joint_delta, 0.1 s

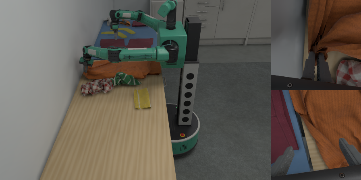R joints 94 57 -74 111 99 -106 56, 523 -293 1056, 0 1 -100, 0 100 1, 91. L joints 93 8 -107 59 -91 68 -41, 781 24 871, 26 0 -96, -96 7 -26, 6. Torso joints 576. Base. Camera 271 1819 1896, 4 -82 -57, -100 -2 -3

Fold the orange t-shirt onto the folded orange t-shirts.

L508481506490501507551502 B500500500
